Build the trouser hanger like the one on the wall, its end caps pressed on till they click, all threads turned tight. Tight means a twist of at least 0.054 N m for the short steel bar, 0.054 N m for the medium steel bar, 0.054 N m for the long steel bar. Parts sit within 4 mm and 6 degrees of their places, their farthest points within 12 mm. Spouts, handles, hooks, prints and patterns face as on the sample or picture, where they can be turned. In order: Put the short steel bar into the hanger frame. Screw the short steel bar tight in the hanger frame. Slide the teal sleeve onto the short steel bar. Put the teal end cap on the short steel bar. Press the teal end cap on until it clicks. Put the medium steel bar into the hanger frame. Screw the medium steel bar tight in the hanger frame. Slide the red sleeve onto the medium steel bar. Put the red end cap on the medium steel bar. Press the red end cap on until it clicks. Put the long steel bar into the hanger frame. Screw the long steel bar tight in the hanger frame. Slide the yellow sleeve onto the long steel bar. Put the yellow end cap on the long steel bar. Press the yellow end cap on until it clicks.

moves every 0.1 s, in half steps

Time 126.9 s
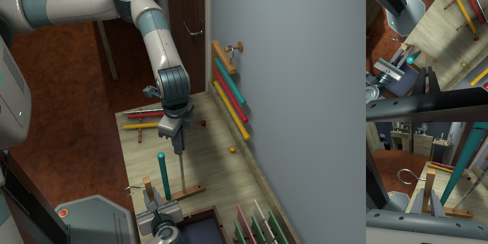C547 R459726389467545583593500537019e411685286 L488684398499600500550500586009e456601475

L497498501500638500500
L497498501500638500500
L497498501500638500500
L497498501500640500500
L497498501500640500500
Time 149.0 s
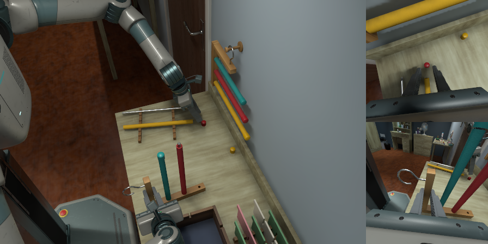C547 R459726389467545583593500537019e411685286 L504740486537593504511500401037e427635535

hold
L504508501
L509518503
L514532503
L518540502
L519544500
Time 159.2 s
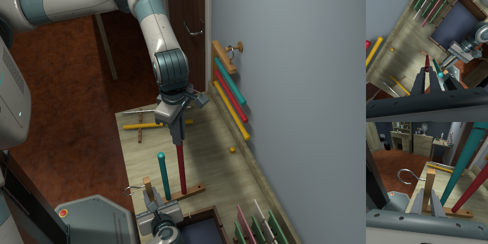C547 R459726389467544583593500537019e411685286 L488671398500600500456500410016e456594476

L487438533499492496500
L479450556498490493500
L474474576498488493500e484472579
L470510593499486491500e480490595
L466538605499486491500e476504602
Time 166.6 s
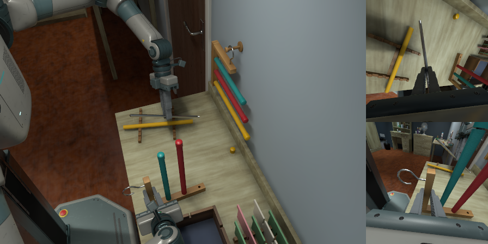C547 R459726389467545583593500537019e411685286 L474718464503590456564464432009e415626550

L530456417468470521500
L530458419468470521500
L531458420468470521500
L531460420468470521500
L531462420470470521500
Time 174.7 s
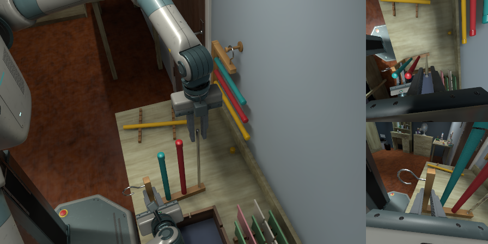C547 R459726389467544583593500537019e411685286 L502675404500600498596501527024e453579470

hold
L497496503503500499500
hold
hold
hold
L496498501
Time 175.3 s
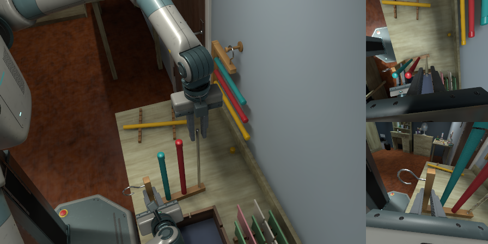C547 R459726389467545583593500537019e411685286 L502675404500600501596500528024e453578468

L496498501500500500476
hold
hold
hold
L497498501500504500500
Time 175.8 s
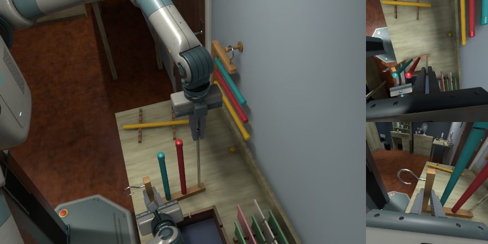C547 R459726389467545583593500537019e411685286 L502675404500600501596500528009e453578467

L497498501500528500500
L497500501500558500500
L497500503500592500500e506520508
L497500503500618500500
L497500503500634500500
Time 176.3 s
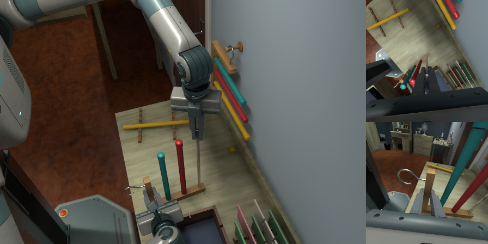C547 R459726389467545583593500537019e411685286 L502675404500600500599500483009e454580469

L497500501500642500500
L497500501500644500500
L497500501500644500500e506530506
L497500501500642500500
L497500501500642500500
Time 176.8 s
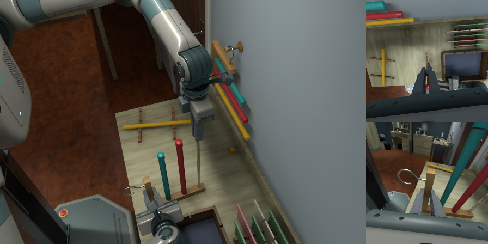C547 R459726389467545583593500537019e411685286 L502675404500600500526500404009e455586472

L497500501500644500500
L497500501500640500500
L496500501500626500500e504522499
L497500501500604500500
L497500501500572500500
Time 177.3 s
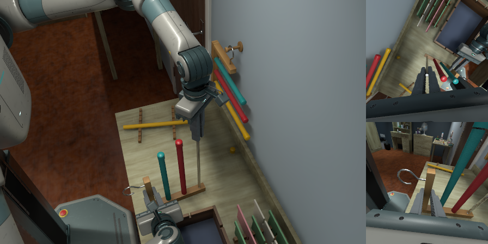C547 R459726389467545583593500537019e411685286 L502675404500600500445500417009e455590474

L497500503500544500510
hold
hold
L497496501
L497496501500496500500
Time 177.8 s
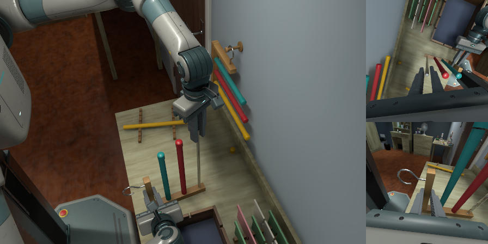C547 R459726389467545583593500537019e411685286 L502675404500600500430500429019e455591474

L497496501500472500500
L497498501500444500500
L497498501500408500500
L497498501500382500500e498484489
L497498501500368500500
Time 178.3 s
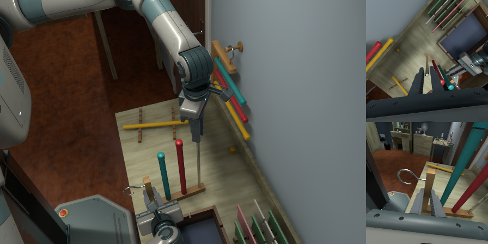C547 R459726389467545583593500537019e411685286 L502675404500600500477500403019e455590474

L497498501501362498500
L497498501501360498500
L496498501500360500500e497480484
L496498501498360499500
L497496501498358499500
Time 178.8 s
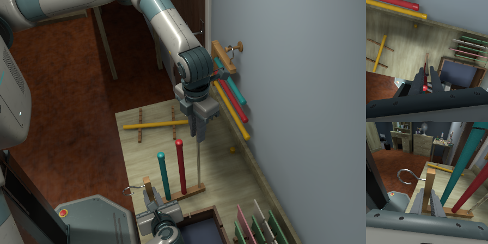C547 R459726389467545583593500537019e411685286 L502675404500600500570500429019e455585471

L497498503500358500500
L497498503500358500500e494474479
L497498501500360500500
L497498501501360498500
L497498501501360498500
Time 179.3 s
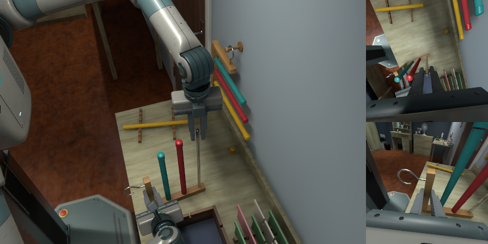C547 R459726389467545583593500537019e411685286 L502675404499600500597500523019e453579468

L497498503501360498500
L497496501499360497500e493474477
L497498503498358499500
L497498501498358499500e489470469
L497498501500358500500
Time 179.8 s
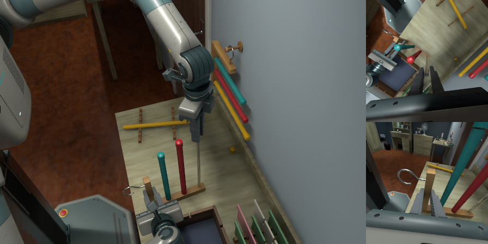C547 R459726389467545583593500537019e411685286 L501675404499600500531500595019e451573464

L497496501500360500500
L497496501500360500500
L497496501501360498500
L497498503501360498500
L496498501501364498500
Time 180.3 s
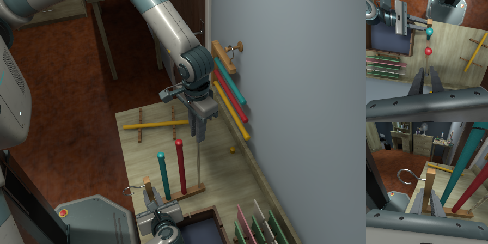C547 R459726389467545583593500537019e411685286 L502675404500600500435500576019e448565456

L497498501500368500500
L497498501500370500500e494492475
L499496502500372500500e498500487
L497498501500382500500e503506499
L497498501500396500500e506512508
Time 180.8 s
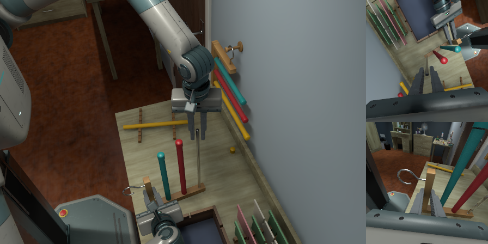C547 R459726389467545583593500537019e411685286 L502675404500600500400500495019e446562452

L497498501500424500500e506514513
L497498501500456500500
hold
hold
hold
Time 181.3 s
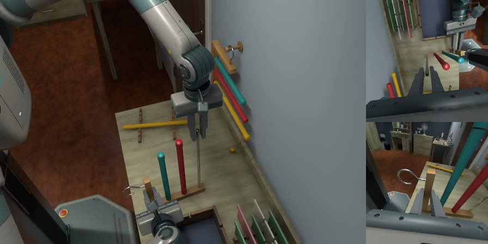C547 R459726389467545583593500537019e411685286 L502675404500600500405500469019e447563453

L495498503500500500481
hold
hold
L497498501
hold
L497498501500516500500e511520518
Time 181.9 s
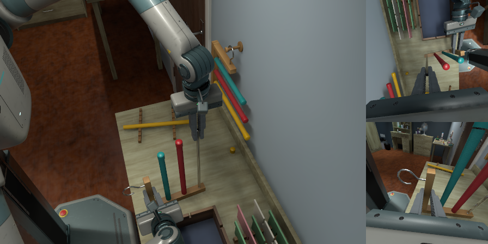C547 R459726389467545583593500537019e411685286 L502675404500600500405500469009e447563453

L496498501500542500500e521540543
L496500501500576500500e531566572
L497500503498604499500e534582579
L499500504497622501500
L499500502497630501500
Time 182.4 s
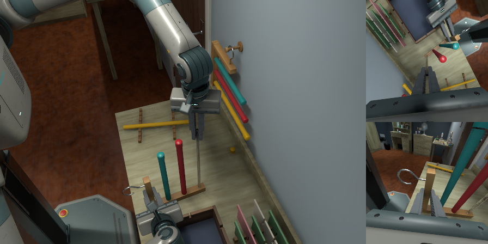C547 R459726389467545583593500537019e411685286 L501675404500600501403500523009e452574464

L497500501497634501500
L496500499497634501500
L496500501499634502500
L496500501499634502500
L496500501499634502500
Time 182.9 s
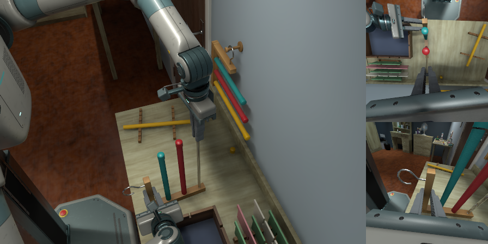C547 R459726389467545583593500537019e411685286 L502675404501600500464500593009e454581470

L495500503499634504500
L495500503499634504500
L495500503501634503500
L495500503501634503500
L495500503501634503500
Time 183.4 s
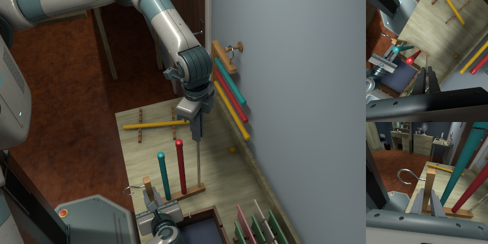C547 R459726389467545583593500537019e411685286 L502675404501600500556500583009e455587473

L497500503501634503500
L497500503502636501500
L497500503502636501500
L497500503502634501500
L497500503502634501500
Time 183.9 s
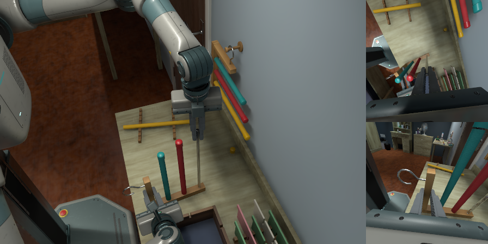C547 R459726389467545583593500537019e411685286 L502675404500600499600500499009e455592474

L497500503503634499500
L497500501503634499500e503514491
L497500501503634499500
L497500501503634499500
L499500502501636498500
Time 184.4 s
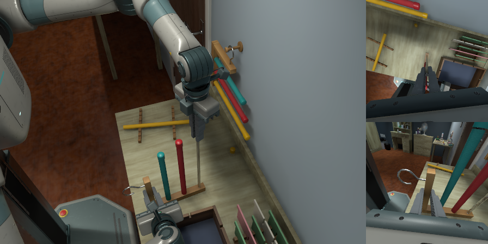C547 R459726389467545583593500537019e411685286 L501675404499600500556500417009e456595475

L499500502501636498500
L499500502501634498500
L497500501501624498500
L497500501501606498500
L497500501499580497500
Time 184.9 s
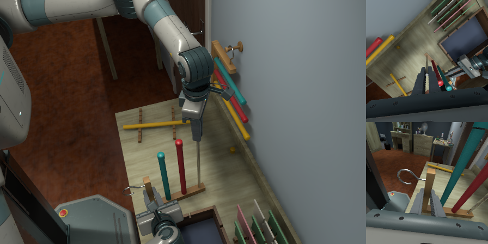C547 R459726389467545583593500537019e411685286 L501675404499600500468500405009e456598475

L497500501499552497510
L498500499499528497500
hold
L498496499501486498500
L497496501500456500500
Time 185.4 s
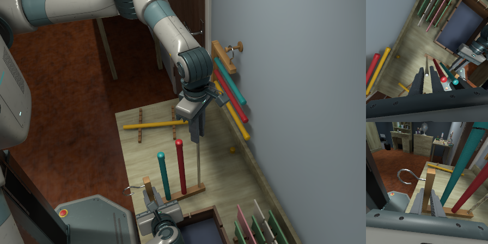C547 R459726389467545583593500537019e411685286 L502675404500600500448500415019e456598476

L497496501500422500500e501492490
L497498501500392500500
L497498501501372498500
L497500503501362498500
L497498501498360499500e497484495
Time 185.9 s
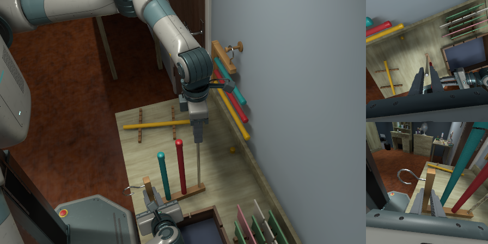C547 R459726389467545583593500537019e411685287 L502675404500600501519501402019e456596475

L497498501498360499500
L497498501498360499500
L497496501500358500500
L497498503500358500500
L497498503500358500500
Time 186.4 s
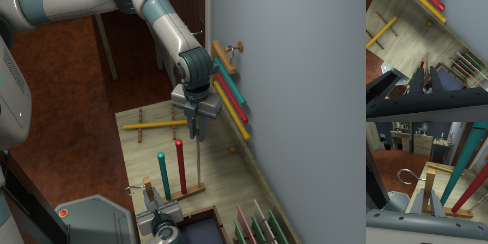C547 R459726389467545583593500537019e411685286 L502675404500600500590500456019e456592474

L497498501501360498500
L496498501501360498500
L496498501501360498500
L496498501498360499500
L497498501498360499500
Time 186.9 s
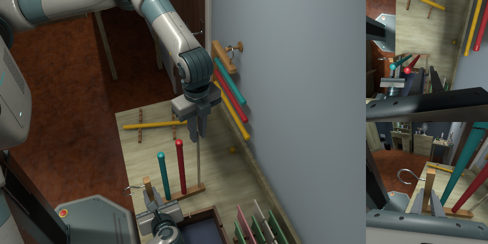C547 R459726389467545583593500537019e411685286 L501675404500600501579500562019e455589473

L497498501498358499500e498478489
L497496501500358500500
L497498501501358498500
L497498501501360498500
L497498503500360500500
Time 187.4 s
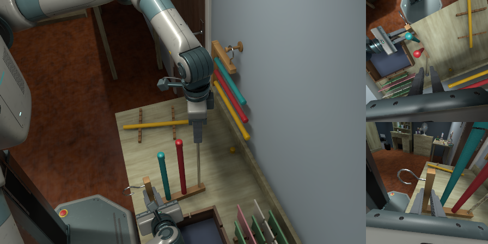C547 R459726389467545583593500537019e411685286 L501675403500600500488500599019e454584471

L497498503500360500500
L497496501500360500500
L497498501501360498500
L497496501501358498500
L497498501500358500500
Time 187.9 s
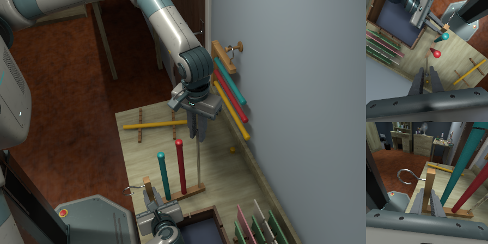C547 R459726389467545583593500537019e411685286 L501675404500600500409500542019e453578468

L497498503498358499500e491466471
L499498504500370500500
L497498503500390500500
L497498501500422500500e488472466
L497496501501456498500
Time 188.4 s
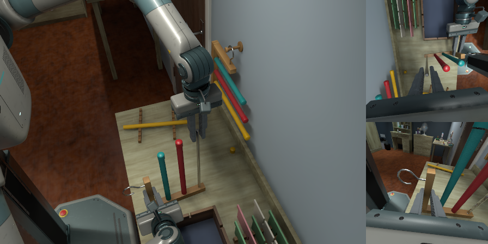C547 R459726389467545583593500537019e411685286 L502675404500600500410500457019e451571462

hold
hold
hold
L497498503500500500481
hold
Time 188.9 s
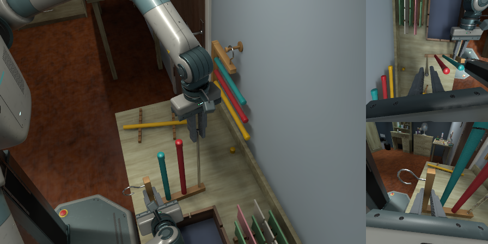C547 R459726389467545583593500537019e411685286 L501675404500600500413500450010e450569460

L497498501
hold
hold
L497498501500518500500
L497498501500544500500
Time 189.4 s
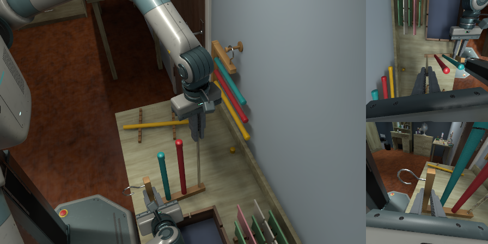C547 R459726389467544583593500537019e411685286 L502675404500600500411500454009e450569460

L497498503500580500500
L497500503500610500500
L497500503500630500500
L497500501500638500500
L497500501500640500500
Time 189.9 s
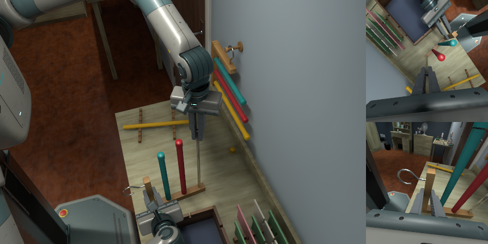C547 R459726389467545583593500537019e411685286 L502675404500600500406500535009e452574465

L497500501500642500500
L497500501500642500500
L497500501499642502500
L497500501499642502500
L497500501499642502500
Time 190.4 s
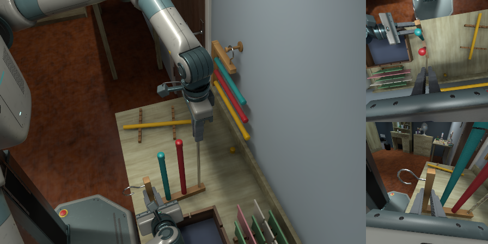C547 R459726389467544583593500537019e411685286 L502675404500600500481500598009e454581469

L495500503499644502500
L495500503499644502500
L495500503499644502500
L497500503499642502500e506528502
L497500501502642501500
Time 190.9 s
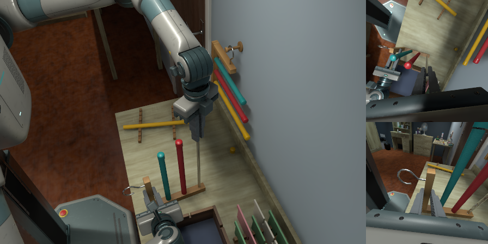C547 R459726389467545583593500537019e411685286 L502675404500600500568500573009e455587473

L497500501502642501500
L497500501502642501500
L497500503502642501500
L497500503502642501500
L497500503502644501500
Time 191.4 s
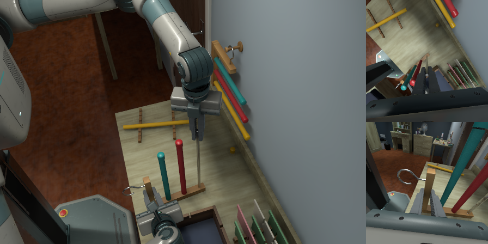C547 R459726389467544583593500537019e411685286 L502675404500600500595500469009e456592474

L497500503502642501500
L497500501500642500500
L497500503501642498500e503512497
L497500501501644498500
L497500501501644498500
